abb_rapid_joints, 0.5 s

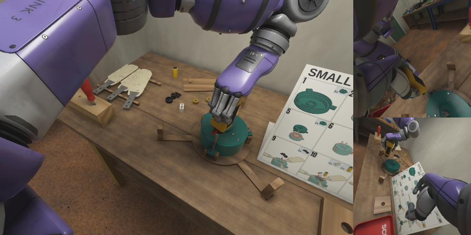R joints 101 75 -42 99 108 -89 -26, 462 -332 321, 0 0 -100, 61 79 0, 16, tips 17 25 106, 17 69 108, 6 44 74, -10 40 66. L joints 132 21 -104 79 129 -112 -137, 454 99 220, 1 0 -100, 96 -28 0, 36, tips 16 -19 125, 21 -71 126, 3 -71 125, -12 -66 122. Torso joints 410. Base. Head 32 47. Camera 160 42 490, 58 36 -73, 53 -85 0
T_ROB_R: MoveAbsJ [101.2,74.8,-42.4,98.5,107.9,-88.7,-25.5], vmax, fine, tool0;
T_ROB_R: g_MoveTo 15.8;
T_ROB_R: Set_thumb [16.7,25.3,106.2];
T_ROB_R: Set_index [17.3,68.7,107.9];
T_ROB_R: Set_middle [6.3,43.5,74.0];
T_ROB_R: Set_ring [-9.9,40.5,66.0];
T_ROB_L: MoveAbsJ [132.1,20.6,-104.4,78.8,129.0,-111.9,-137.2], vmax, fine, tool0;
T_ROB_L: g_MoveTo 36.3;
T_ROB_L: Set_thumb [15.7,-19.5,124.6];
T_ROB_L: Set_index [20.7,-70.7,125.6];
T_ROB_L: Set_middle [3.2,-70.9,125.4];
T_ROB_L: Set_ring [-11.8,-66.3,121.8];
Set_torso [410.2];
Set_base [0.0,0.0,0.0];
Set_head [32.3,47.0];

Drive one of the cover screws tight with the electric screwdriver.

T_ROB_R: MoveAbsJ [101.4,74.7,-42.3,98.4,108.0,-88.8,-25.5], vmax, fine, tool0;
T_ROB_R: g_MoveTo 16.1;
T_ROB_R: Set_thumb [16.6,25.3,106.1];
T_ROB_R: Set_index [17.3,68.6,107.9];
T_ROB_R: Set_middle [6.3,43.1,73.6];
T_ROB_R: Set_ring [-9.9,40.5,66.1];
T_ROB_L: MoveAbsJ [137.4,16.3,-111.0,83.7,123.3,-112.6,-158.4], vmax, fine, tool0;
T_ROB_L: g_MoveTo 21.2;
T_ROB_L: Set_thumb [15.7,-46.6,117.6];
T_ROB_L: Set_index [20.3,-54.7,121.7];
T_ROB_L: Set_middle [3.4,-62.9,123.3];
T_ROB_L: Set_ring [-11.8,-63.8,121.0];
Set_torso [409.3];
Set_base [0.2,0.1,0.0];
